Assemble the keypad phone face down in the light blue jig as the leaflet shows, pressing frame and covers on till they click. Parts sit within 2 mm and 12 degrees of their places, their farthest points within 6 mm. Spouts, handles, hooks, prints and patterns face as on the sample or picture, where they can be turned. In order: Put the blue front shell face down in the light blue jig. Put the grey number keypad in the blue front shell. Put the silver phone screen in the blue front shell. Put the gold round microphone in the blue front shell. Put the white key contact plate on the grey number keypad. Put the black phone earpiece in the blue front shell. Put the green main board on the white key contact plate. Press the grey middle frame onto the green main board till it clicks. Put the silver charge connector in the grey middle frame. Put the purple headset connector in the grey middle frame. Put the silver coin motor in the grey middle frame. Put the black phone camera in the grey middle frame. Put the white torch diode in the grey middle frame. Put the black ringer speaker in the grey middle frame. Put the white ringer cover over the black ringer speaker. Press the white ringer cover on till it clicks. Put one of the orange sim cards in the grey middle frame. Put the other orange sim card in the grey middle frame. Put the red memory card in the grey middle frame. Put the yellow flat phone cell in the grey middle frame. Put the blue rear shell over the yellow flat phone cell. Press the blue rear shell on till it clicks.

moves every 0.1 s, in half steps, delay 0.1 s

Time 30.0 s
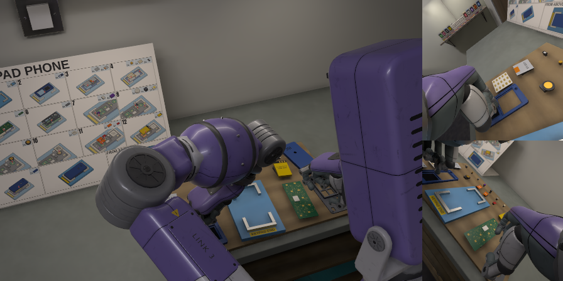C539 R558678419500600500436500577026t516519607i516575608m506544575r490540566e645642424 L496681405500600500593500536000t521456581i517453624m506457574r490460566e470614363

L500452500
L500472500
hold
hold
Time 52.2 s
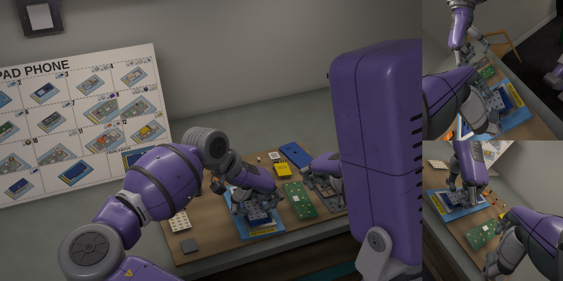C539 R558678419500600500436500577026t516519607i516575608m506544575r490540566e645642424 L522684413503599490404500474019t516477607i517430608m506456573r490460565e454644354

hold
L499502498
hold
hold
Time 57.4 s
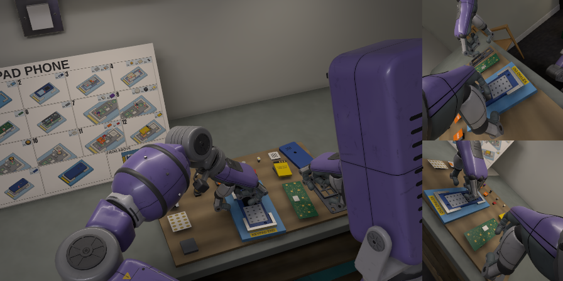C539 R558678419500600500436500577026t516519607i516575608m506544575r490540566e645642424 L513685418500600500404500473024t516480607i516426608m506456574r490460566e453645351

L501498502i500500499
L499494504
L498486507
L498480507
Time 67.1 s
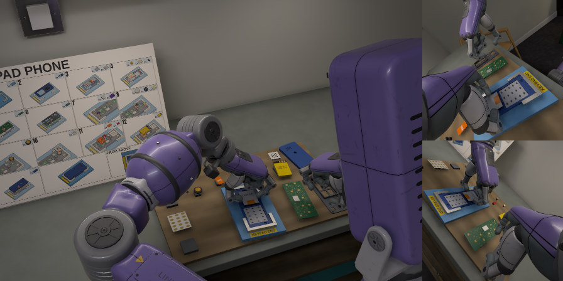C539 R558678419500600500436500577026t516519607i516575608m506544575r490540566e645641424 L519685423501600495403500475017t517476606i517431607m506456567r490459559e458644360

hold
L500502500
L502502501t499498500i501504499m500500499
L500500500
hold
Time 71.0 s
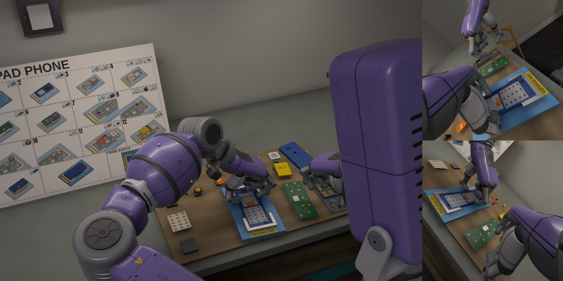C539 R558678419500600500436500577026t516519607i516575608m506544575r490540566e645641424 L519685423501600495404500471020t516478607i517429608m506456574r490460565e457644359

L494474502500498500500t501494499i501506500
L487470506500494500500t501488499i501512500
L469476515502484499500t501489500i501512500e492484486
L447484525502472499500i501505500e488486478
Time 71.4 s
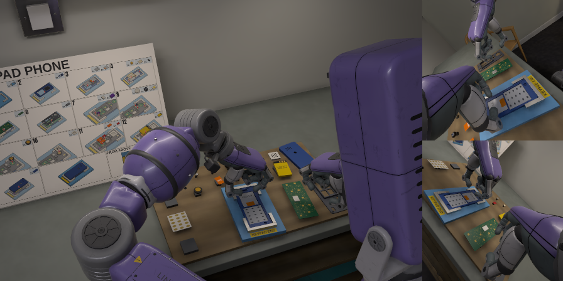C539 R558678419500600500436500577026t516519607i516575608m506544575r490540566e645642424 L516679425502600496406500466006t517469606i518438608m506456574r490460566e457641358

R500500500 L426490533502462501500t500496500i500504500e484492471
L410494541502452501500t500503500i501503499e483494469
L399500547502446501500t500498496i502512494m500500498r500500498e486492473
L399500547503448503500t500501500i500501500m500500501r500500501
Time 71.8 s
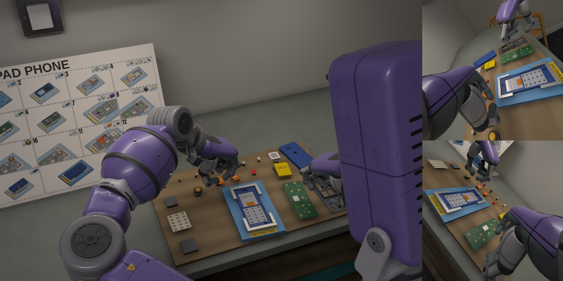C539 R558678419500600500436500577026t516519607i516575608m506544575r490540566e645642424 L498678433502600498422500437001t517467606i519444606m506457573r490460566e454639352

L404506543503450503500t500498499i500501500m500500501r500500501
L419514537503458503500t501491497i501505498m500500499r500500499
L436520530503466503500t500499501i499497501m500500501r500500501
L459526517501478504500i499496502m500500501r500500501
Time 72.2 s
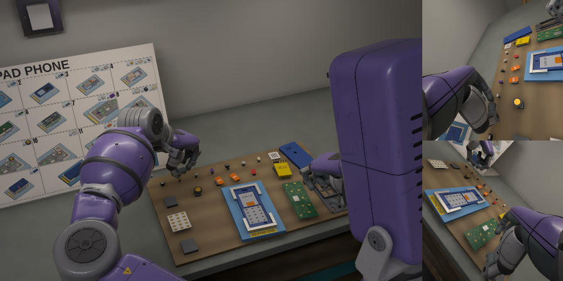C539 R558678419500600500436500577026t516519607i516575608m506544575r490540566e645642424 L480680441501600500446500416000t518461604i520448605m506457573r490460565e453640350

L480528510501488502500r500500501
L493524504
L500514500
L502506499
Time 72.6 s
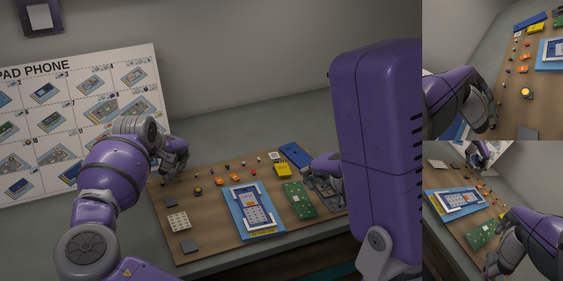C539 R558678419500600500436500577026t516519607i516575608m506544575r490540566e645642424 L478685442500600500450500413000t517464606i518442608m506457575r490460566e452642350

hold
hold
hold
L505502496
L511506493
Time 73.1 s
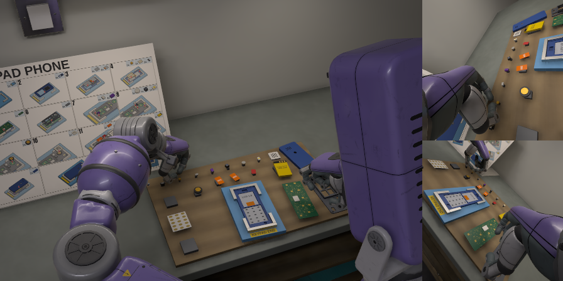C539 R558678419500600500436500577026t516519607i516575608m506544575r490540566e645641424 L479685442500600500450500413000t517464606i518442608m506457575r490460566e452642350

L509510493
L507508496
L504506499
L502504499
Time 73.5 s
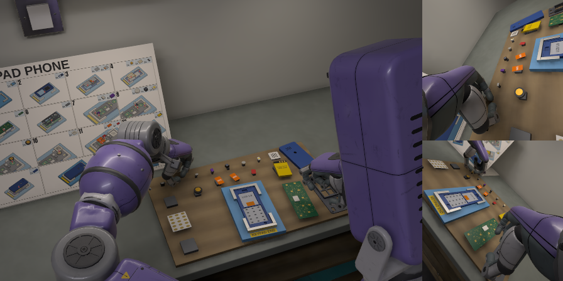C539 R558678419500600500436500577026t516519607i516575608m506544575r490540566e645642424 L480687441500600500450500413000t517464606i518442608m506457575r490460566e452642349

hold
hold
Lt500496500i500503500
Lt500494500i500505500
Li501505500
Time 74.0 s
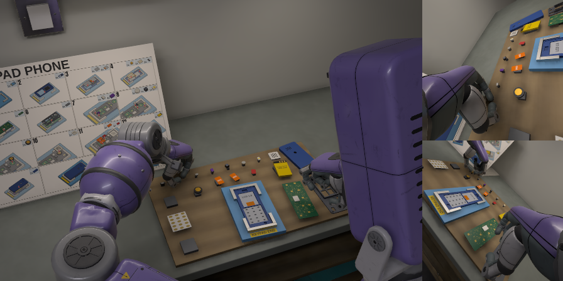C539 R558678419500600500436500577026t516519607i516575608m506544575r490540566e645642424 L480687441500600500450500413000t517461607i519445608m506457575r490460566e452642349

Lt500496500i501505500
Lt500500499i500501499m500500499r500500499
Li500501498m500500498r500500498
hold
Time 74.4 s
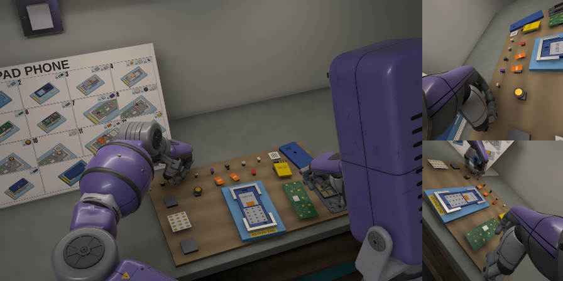C539 R558678419500600500436500577026t516519607i516575608m506544575r490540566e645642424 L480687441500600500450500413000t517461607i519445608m506457574r490460565e452642349

Lt500499499i500502499
Li500501500m500500499
hold
L500498500
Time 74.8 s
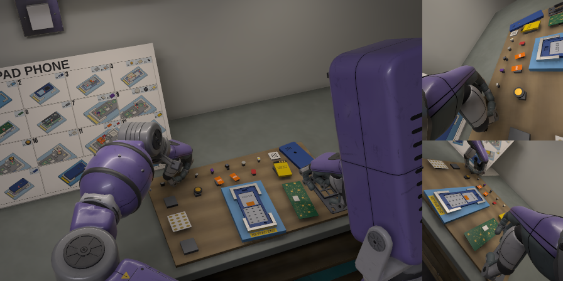C539 R558678419500600500436500577026t516519607i516575608m506544575r490540566e645642424 L480687441500600500450500413000t517461606i519446608m506457572r490460564e452642349

L500494500
L500482500r500500499e501482498
L500470500e502480499
L507462496500504500500t501499500
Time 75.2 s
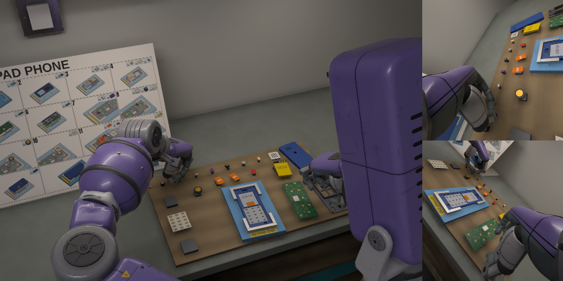C539 R558678419500600500436500577026t516519607i516575608m506544575r490540566e645641424 L480684441500600500450500413000t517461606i519446608m506457572r490460564e452640349

L519464486500510500500
L538468473500518500500
L555480458500526500500
L574490444500536500500
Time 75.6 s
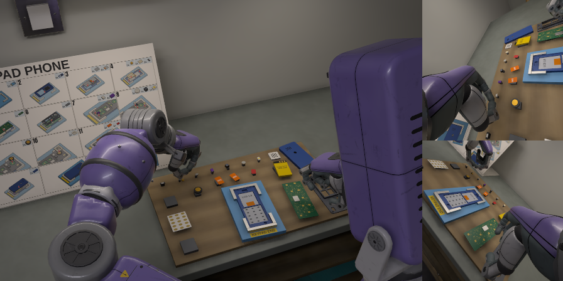C539 R558678419500600500436500577026t516519607i516575608m506544575r490540566e645641424 L487677436500600500440500420000t518460606i519447608m506457572r490460564e452638347

L586498437500542500500e494498487
L590500436500544500500e499494496
L592500433498544499500
L595500430498544499500
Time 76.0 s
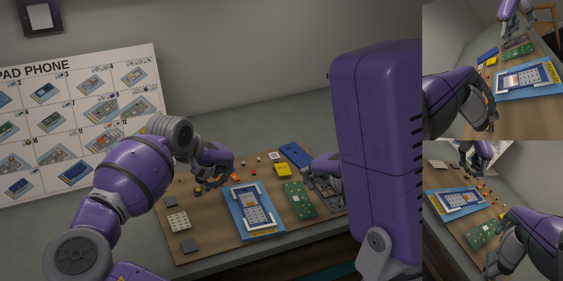C539 R558678419500600500436500577026t516519607i516575608m506544575r490540566e645642424 L508677420500600500416500446000t518460606i519447608m506457572r490460564e451638345

L593504433499544498500
L580510443500540500500e506500515
L566516453498532501500
L547522466498522499500
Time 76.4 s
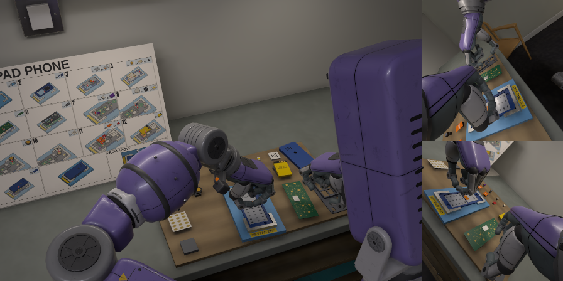C539 R558678419500600500436500577026t516519607i516575608m506544575r490540566e645642424 L524679408499600500405499470000t518460606i519447608m506457572r490460564e452638349

L528526480499512498500
L512524490499506498500
L503518497
L500510500
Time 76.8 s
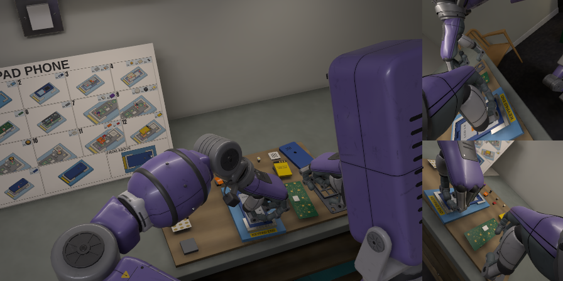C539 R558678419500600500436500577026t516519607i516575608m506544575r490540566e645642424 L527684407500600500403500474000t518460606i519447608m506457572r490460564e452641350

hold
hold
L500502500
L500504500
L500506500
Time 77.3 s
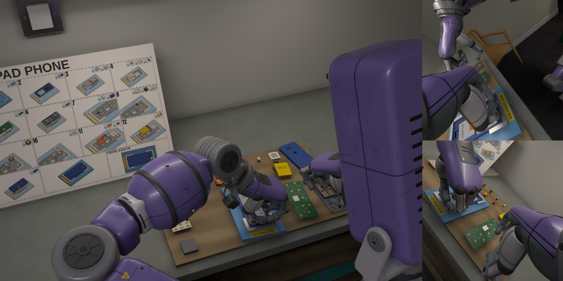C539 R558678419500600500436500577026t516519607i516575608m506544575r490540566e645642424 L527684407500600500404500474000t518460606i519447608m506457572r490460564e452642350

hold
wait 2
L499502502
L497502503
L499500502
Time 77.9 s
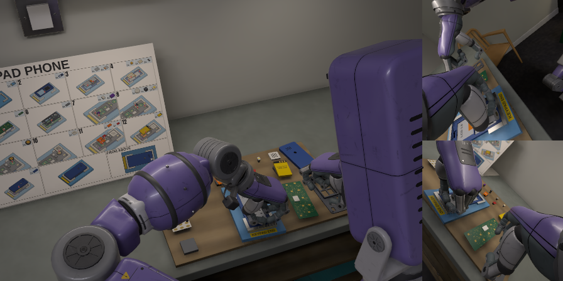C539 R558678419500600500436500577026t516519607i516575608m506544575r490540566e645642424 L527685407500600500404500474000t518460606i519447608m506457572r490460564e452642350

L502500499
hold
L501500498
hold
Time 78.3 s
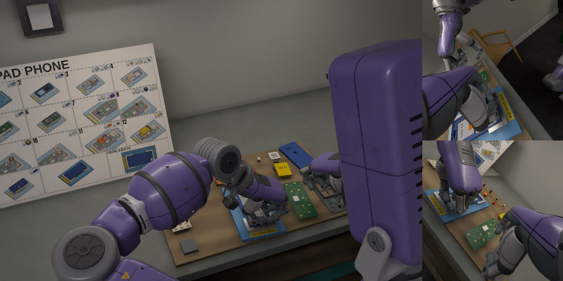C539 R558678419500600500436500577026t516519607i516575608m506544575r490540566e645642424 L527685407500600500404500474000t518460606i519447608m506457572r490460564e452642350

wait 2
Lt500501500i500499500r500500501
Lt500502500i500498500m500500501r500500502
Lt500503500i500497500m500500502
Li499497500r500500502
Lr500500501
Lt500501500i499498501
hold
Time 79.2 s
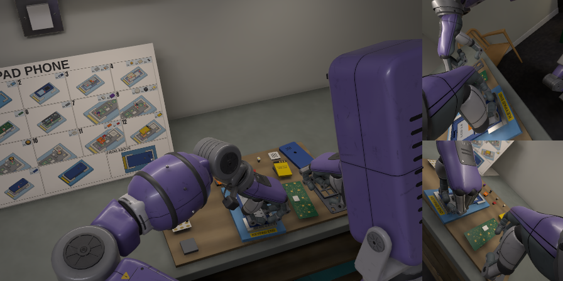C539 R558678419500600500436500577026t516519607i516575608m506544575r490540566e645642424 L527685407500600500404500474000t517463606i519444607m506457574r490460566e452642350

hold
L500490500
L498478501t500503500i499495501
L490472501t500509502i499491500
L478472502t499512501i498487500
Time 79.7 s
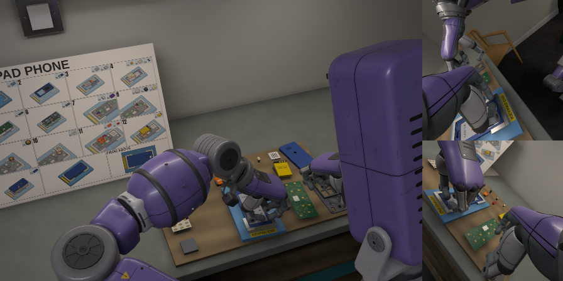C539 R558678419500600500436500577026t516519607i516575608m506544575r490540566e645642424 L526681407500600500404500474003t517466606i518439608m506457574r490460566e452641349

L455480502501498502500t499514501i498486499
L432486502501496502500t499511501e483498461
L407494503500494500500t500507500e480502450
L397498503500494500500t500503499e483506453
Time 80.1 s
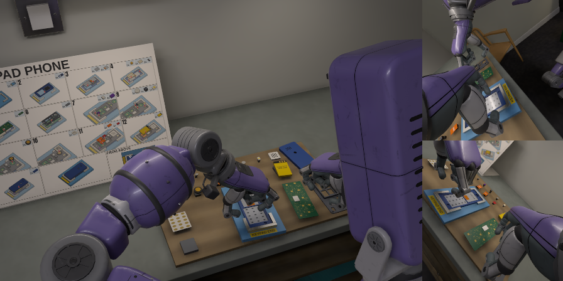C539 R558678419500600500436500577026t516519607i516575608m506544575r490540566e645642424 L512678407500600500404500471025t516481608i516425607m506457574r490460566e449640342

L391502503500494500500e486508458
L390504506
L404508504500496500500
L420516503499494502500
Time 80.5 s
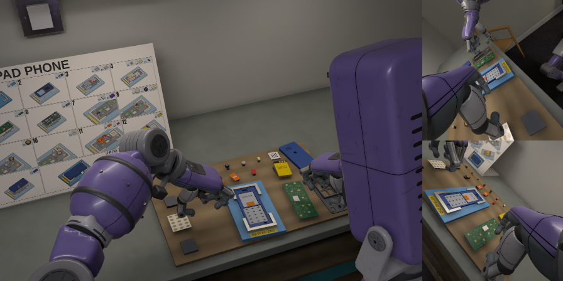C539 R558678419500600500436500577026t516519607i516575608m506544575r490540566e645641424 L489679408501600501405501468026t517482607i516425607m506457574r490460566e446643334

L447522502
L467528501
L484526502500500500500
L494520502
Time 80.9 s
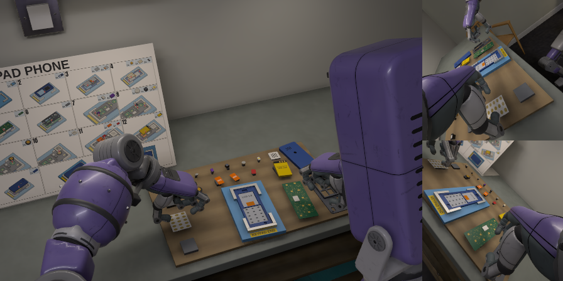C539 R558678419500600500436500577026t516519607i516575608m506544575r490540566e645641424 L481684409500600500406500466026t517482607i516425607m506457574r490460566e446645332

hold
L502502499
hold
hold
L500490500
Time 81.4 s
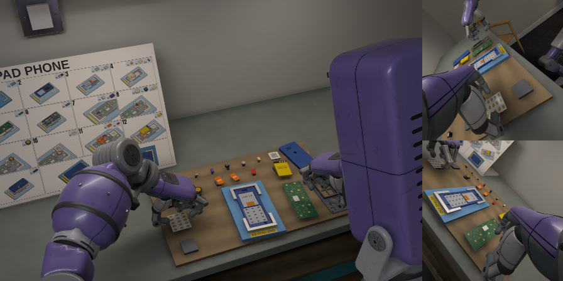C539 R558678419500600500436500577026t516519607i516575608m506544575r490540566e645641424 L481685408500600500406500466026t517482607i516425607m506457574r490460566e446646332

L501478502500498500500t500497500i500503500
L501472510500494500500t501492500i501508500
L500474523500486500500t501488500i501512501e503482512
L498480546500472500500i502512501
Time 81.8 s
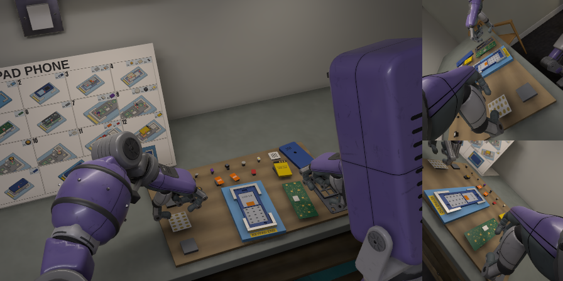C539 R558678419500600500436500577026t516519607i516575608m506544575r490540566e645642424 L481680411500600500408500461015t517475607i517432608m506457574r490460566e446644333

L496486569500460500500i501507500
L496496590500446500500t500496500i501506500
L497502601500438500500t500496500e518484549
L496508599502442499500t500500499i500503498e520484550
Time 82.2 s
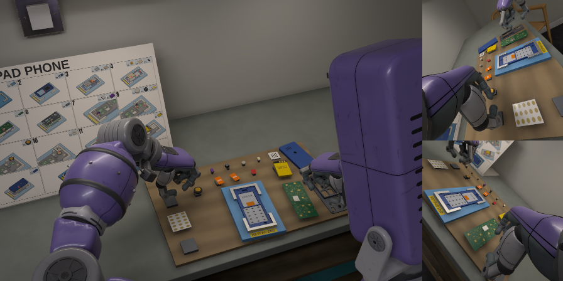C539 R558678419500600500436500577026t516519607i516575608m506544575r490540566e645642424 L480679428500600499428500431003t518467607i518441608m506457574r490460566e449641342

L496512584502450501500t501494496i502511494m500500498r500500498
L497522557502466501500t500499500i500501500m500500501r500500501
L499526535502478501500t500496498i500503499m499500500r500500499
L498526517t500500502i499494503m500500501r500500501
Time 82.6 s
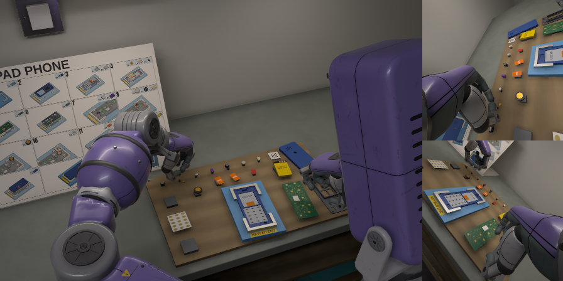C539 R558678419500600500436500577026t516519607i516575608m506544575r490540566e645642424 L480683442500600500449500414000t518464605i519445606m506457574r490460566e453640350

L499518504
L500512500500498500500
hold
L500500500500500500500
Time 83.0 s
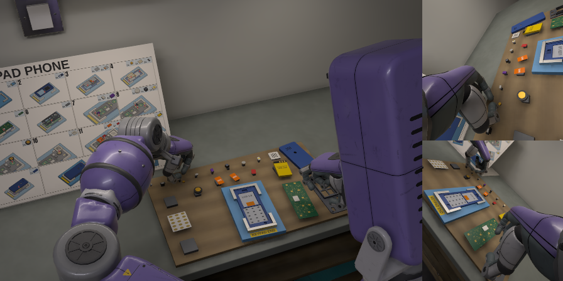C539 R558678419500600500436500577026t516519607i516575608m506544575r490540566e645642424 L480685442500600500450500413000t518464606i519442608m507457574r490460566e453641350

hold
L499500498
L505506496
L511514493
L511516495
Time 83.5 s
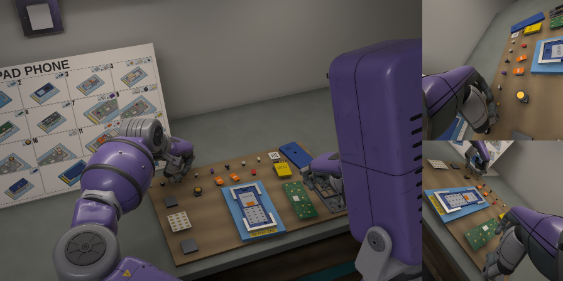C539 R558678419500600500436500577026t516519607i516575608m506544575r490540566e645642424 L481686442500600500450500413000t518464606i519442608m507457574r490460566e452642349

L507514496
L503512497
L500508500
hold
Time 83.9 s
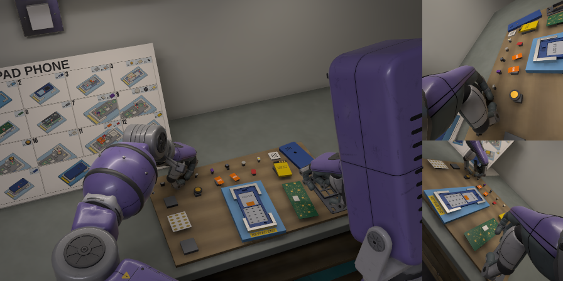C539 R558678419500600500436500577026t516519607i516575608m506544575r490540566e645642424 L482689441500600500450500413000t518464606i519442608m507457574r490460566e452643349

L500502500
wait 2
Lt499495500i500505500
hold
Lt500495500
Lt500500499i500501500
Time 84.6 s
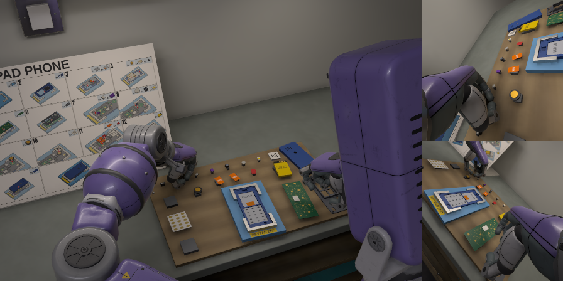C539 R558678419500600500436500577026t516519607i516575608m506544575r490540566e645642424 L482689441500600500450500413000t517461607i519445608m507457574r490460566e452643349

Lm500500499r500500499
hold
Lr500500498
Lm500500499
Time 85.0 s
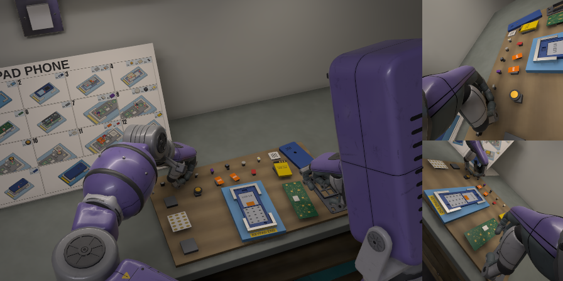C539 R558678419500600500436500577026t516519607i516575608m506544575r490540566e645642424 L482689441500600500450500413000t517461606i519445608m507457573r490460565e452643349

hold
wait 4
L500500500
L500498500
hold
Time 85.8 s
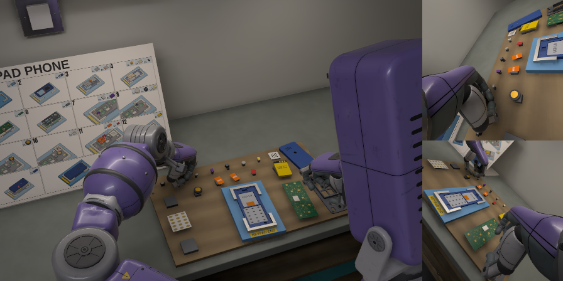C539 R558678419500600500436500577026t516519607i516575608m506544575r490540566e645642424 L482689441500600500450500413000t517461606i519445608m507457572r490460564e452643349

hold
L500498500
L500492500
L500478500
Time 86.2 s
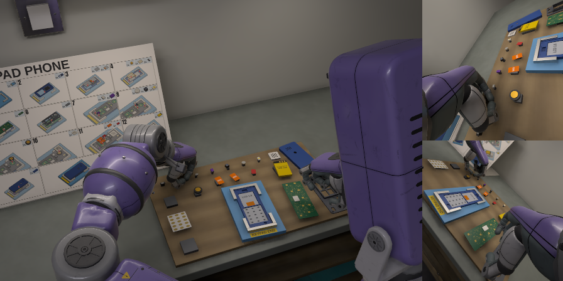C539 R558678419500600500436500577026t516519607i516575608m506544575r490540566e645642424 L482688441500600500450500413000t517461606i519445608m507457572r490460564e452642349

L500464500
L507458494500504500500e502476499
L517460487500510500500
L536468471500518500500
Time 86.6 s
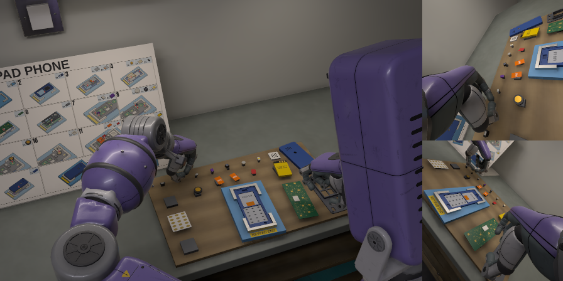C539 R558678419500600500436500577026t516519607i516575608m506544575r490540566e645642424 L483681440500600500448500414000t517461606i519445608m507457572r490460564e452638349

L555478458500526500500
L572488445500536500500
L582494438500542500500e495502489
L587500432498544501500e499496496
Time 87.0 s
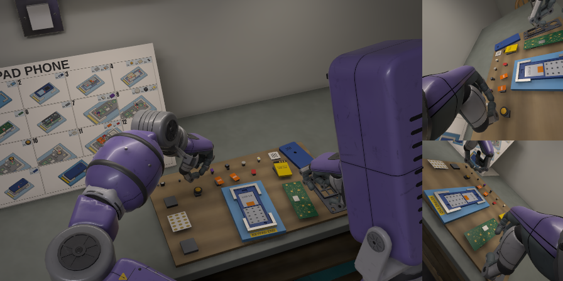C539 R558678419500600500436500577026t516519607i516575608m506544575r490540566e645642424 L496677431500600501431500427000t517461606i519445608m507457572r490460564e451638346

L585500433498544499500e499498498
L586502435499544498500
L586506435499544498500
L579510441498540501500
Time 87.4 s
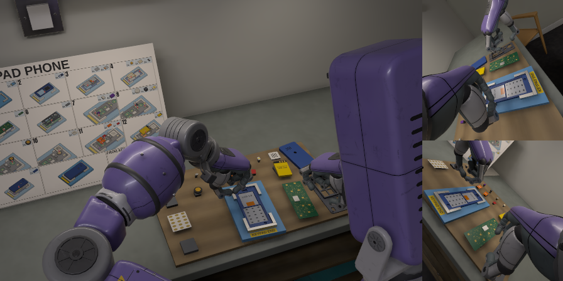C539 R558678419500600500436500577026t516519607i516575608m506544575r490540566e645642424 L516677415500600501410500457000t517461606i519445608m507457572r490460564e451639347

L563514451498532501500
L543522467499522498500e506508513
L526526480499514498500e502508506
L512524490e501508504
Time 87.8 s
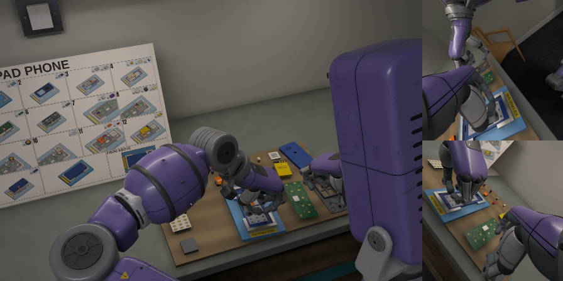C539 R558678419500600500436500577026t516519607i516575608m506544575r490540566e645642424 L526681407500600501404500473000t517461606i519445608m507457572r490460564e452640349

L503518497e501508502
L500510500e500504500
hold
hold
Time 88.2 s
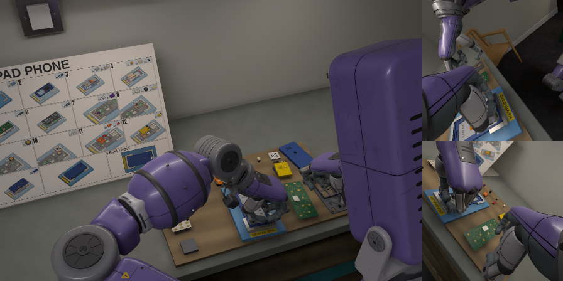C539 R558678419500600500436500577026t516519607i516575608m506544575r490540566e645642424 L527684406500600500403500474000t517461606i519445608m507457572r490460564e452641349

hold
L498502501
L498504501
L500504500
L501504502
